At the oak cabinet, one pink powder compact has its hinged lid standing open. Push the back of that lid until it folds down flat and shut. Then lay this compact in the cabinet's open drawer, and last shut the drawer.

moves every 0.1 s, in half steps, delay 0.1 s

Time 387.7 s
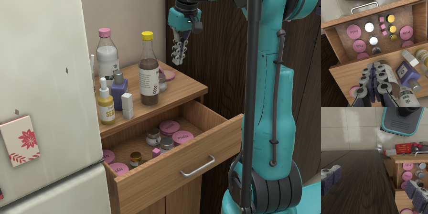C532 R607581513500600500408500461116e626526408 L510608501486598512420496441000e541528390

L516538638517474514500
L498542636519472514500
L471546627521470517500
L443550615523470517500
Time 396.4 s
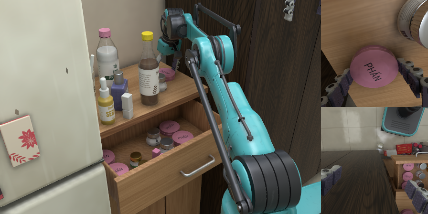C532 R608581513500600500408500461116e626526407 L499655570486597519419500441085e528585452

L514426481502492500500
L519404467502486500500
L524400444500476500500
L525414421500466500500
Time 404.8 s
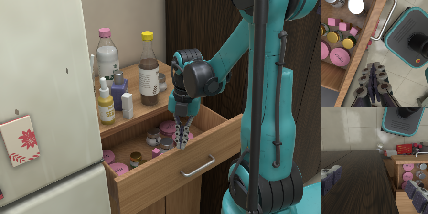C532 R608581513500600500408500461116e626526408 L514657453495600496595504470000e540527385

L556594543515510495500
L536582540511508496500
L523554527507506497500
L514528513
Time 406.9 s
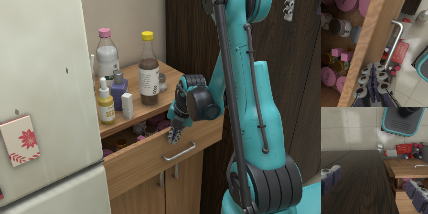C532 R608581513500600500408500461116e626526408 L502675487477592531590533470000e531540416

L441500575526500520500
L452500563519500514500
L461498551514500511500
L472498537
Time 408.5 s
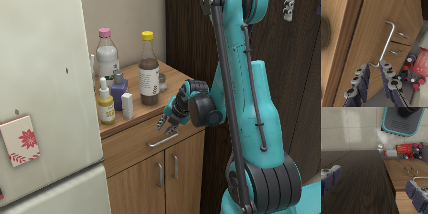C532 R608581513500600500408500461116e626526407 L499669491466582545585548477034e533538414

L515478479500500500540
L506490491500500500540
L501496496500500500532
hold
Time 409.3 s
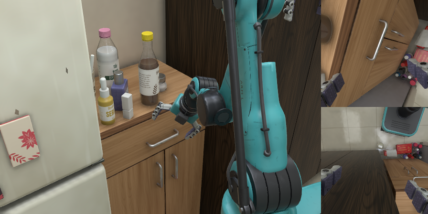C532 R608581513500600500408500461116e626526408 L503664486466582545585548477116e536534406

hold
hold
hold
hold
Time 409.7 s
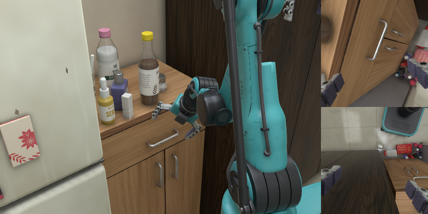C532 R608581513500600500408500461116e626526408 L503664486466582545585548477116e536534406

hold
hold
hold
hold
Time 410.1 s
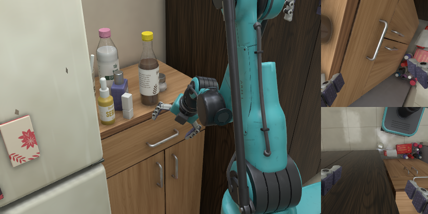C532 R608581513500600500408500461116e626526408 L503664486466582545585548477116e536534406

done
